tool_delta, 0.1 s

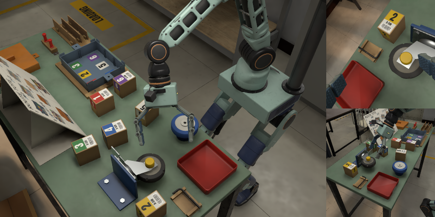R 16 858 619, 11 82 -57, -99 15 2, 138. Base. Camera 1025, 1 75 66, 100 -1 0

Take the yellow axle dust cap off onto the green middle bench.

R517535513479488510500 B500500500
